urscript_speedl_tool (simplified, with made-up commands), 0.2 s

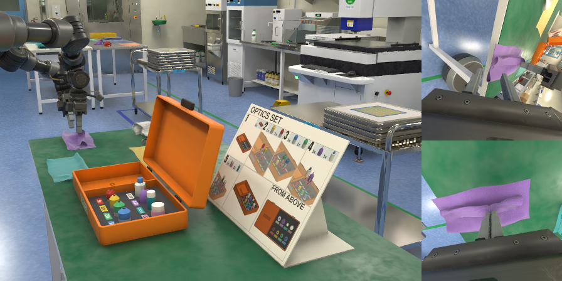R -533 489 1824, -6 100 -2, 40 0 -91, 2. L -612 500 1992, 31 65 -70, 26 -76 -59, 41. Base. Camera 543, 0 28 96, 100 0 0

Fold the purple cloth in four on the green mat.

right: speedl(in_tool([0.050, -0.004, -0.030, 0.00, -0.20, 0.00]), a=5)
right: rq_move(255)
left: speedl(in_tool([0.000, 0.000, 0.000, 0.00, 0.00, 0.00]), a=5)
left: rq_move(159)
set_base([0.000, 0.000, 0.00])
